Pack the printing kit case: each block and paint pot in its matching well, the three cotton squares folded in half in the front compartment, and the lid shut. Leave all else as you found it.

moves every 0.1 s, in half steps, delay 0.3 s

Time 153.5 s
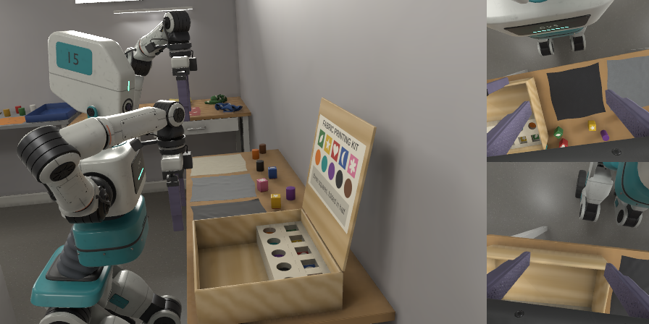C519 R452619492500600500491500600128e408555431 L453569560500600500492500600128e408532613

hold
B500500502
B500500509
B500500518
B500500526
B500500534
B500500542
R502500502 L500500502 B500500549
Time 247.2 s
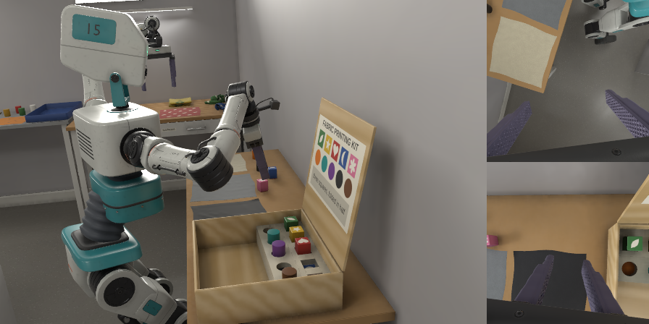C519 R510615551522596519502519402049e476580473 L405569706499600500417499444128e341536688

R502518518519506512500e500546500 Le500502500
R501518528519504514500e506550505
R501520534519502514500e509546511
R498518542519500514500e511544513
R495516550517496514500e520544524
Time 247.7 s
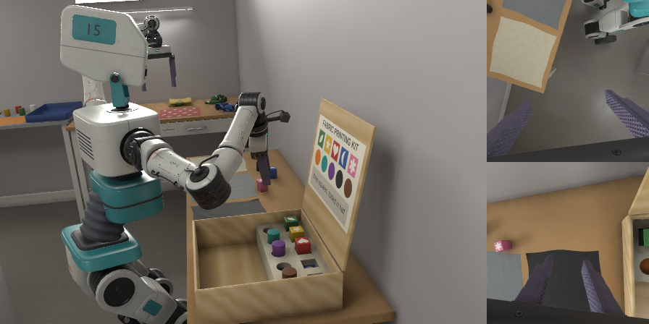C519 R511621555511593535491536407049e475593472 L405569706500600500417500444128e341537688

R492514558517494512500e523542530
R489510565517492512500e527538535
R485508569515490512500e530532539
R482502575513488509500e534526546
R480500578511486507500e537516552
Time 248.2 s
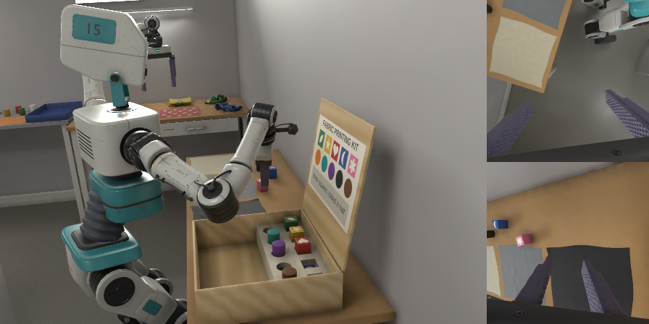C519 R510625568499587548489548413049e478603477 L405569706499600500417500444128e341536689

R476496580510484505500e537508552
R472494580506482505500e539498554
R468492577504482502500e538492558
R466492575502482500500e536484558
R465492571500480498500e534474558
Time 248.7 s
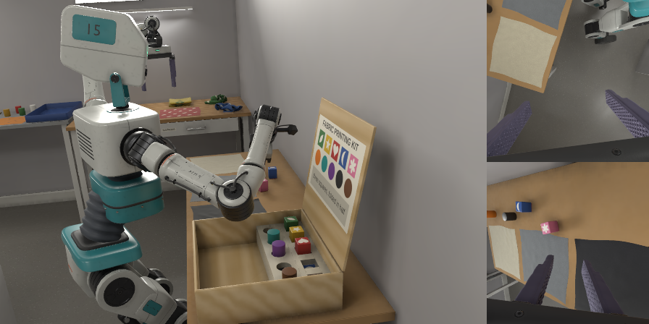C519 R503625591484582556498556417049e491609494 L405569706499600500417500444128e341537688

R465492565497482494500e532464558
R468494559495484491500e528460557
R471496551493484489500e524454557
R475498546491484489500e521446554
R480498540489488487500e515442546
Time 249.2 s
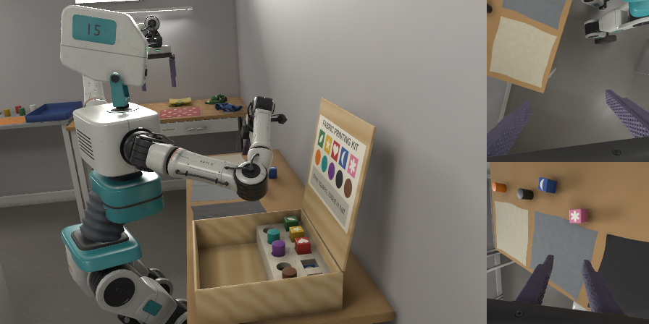C519 R495623609478583551513554417049e499603507 L405569706499600500417500444128e341537688

R485500533487490485500e511440545 Le498496500
R491502525488490483500e506440541
R498502522488492481500e502440538
R504500517488496481500e497434534
R511500511488498481500e493436531
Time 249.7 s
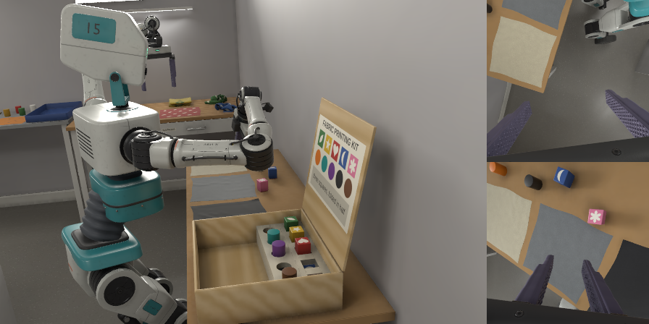C519 R489623620483591538530542415049e504588522 L405569706499600500417499444128e341536689

R518498506488500479500e489440527
R522496502488500479500e488442523
R524496498488502481500e484442520
R528494497490502481500e482446516
R529490495492502481500e482452514
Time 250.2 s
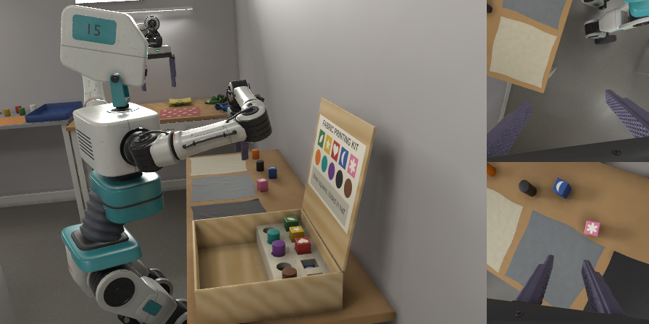C519 R492623623500596527539525411049e503571531 L405569706499600500417499444128e341536688

R529488495492504483500e483456512
R529490493491504485500e483460512
R527490493493504485500e483466508
R525488492495504487500e483470506
R521490492495504489500e485474505
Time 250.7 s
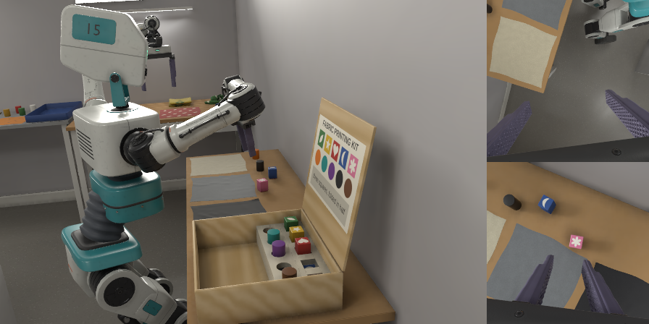C519 R499620622517597517540509409049e498557536 L405569706499600500417499444128e341536688

R517492494497504492500e490480503
R513494495499502494500e492486501
R508494497498500496500
hold
hold
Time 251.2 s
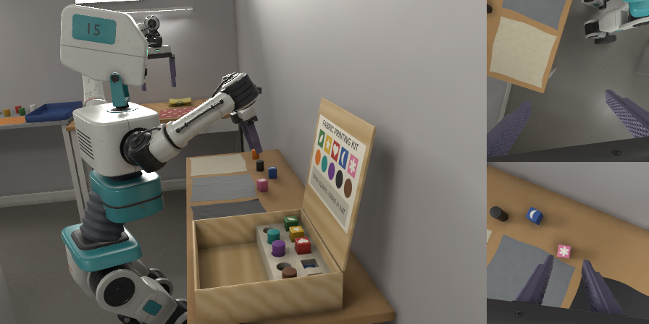C519 R506618620528595512537501407049e494548538 L405569706499600500417499444128e341536688

R502514504
R503528508
R503544512500502500500
R505554515
R505568513
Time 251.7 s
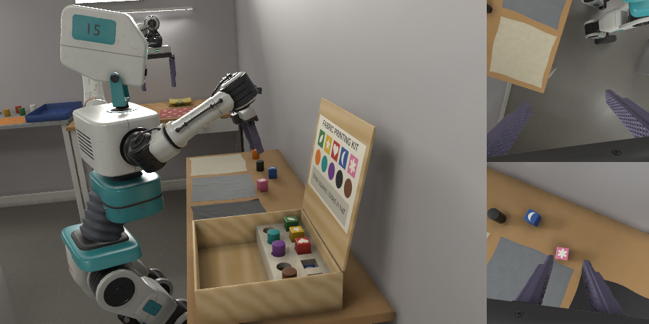C519 R506620621528595511537500407049e494549539 L405569706500600500417500444128e341536688

R509576511
R509580511e510528523
R511580509
R510570505
R508560501
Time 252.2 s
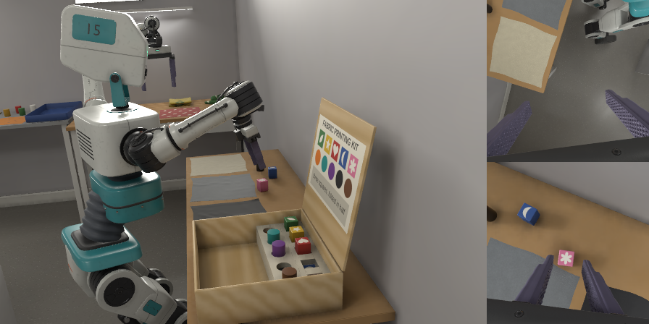C519 R508639624528595511536500407049e497556545 L405569706499600500417500444128e341536688

R508544501
R506532503
R504516500
hold
hold
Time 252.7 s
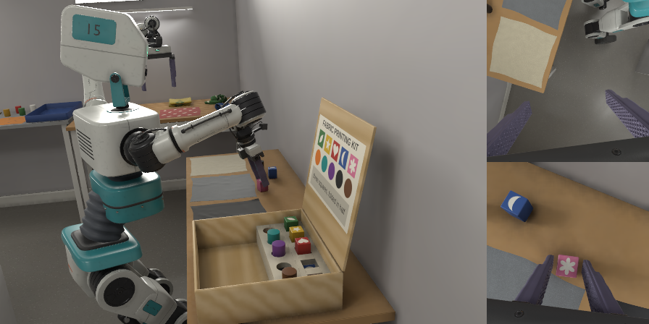C519 R511654625529595511536500407049e499564548 L405569706500600500417500444128e341536688

R500500500500500500494
hold
hold
hold
R500500500500500500494
hold
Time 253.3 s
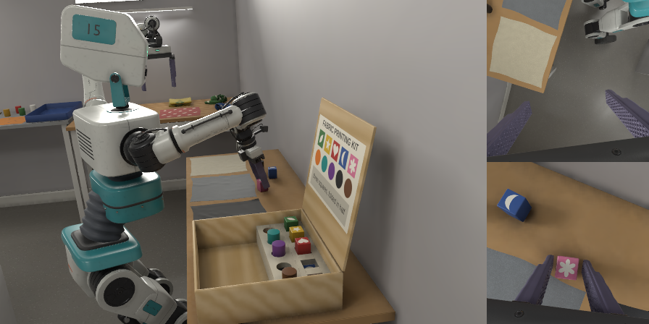C519 R511655625529595511536500407049e500564548 L405569706499600500417499444128e341536688

R500500500500500500494
hold
R500500500500500500494
hold
hold
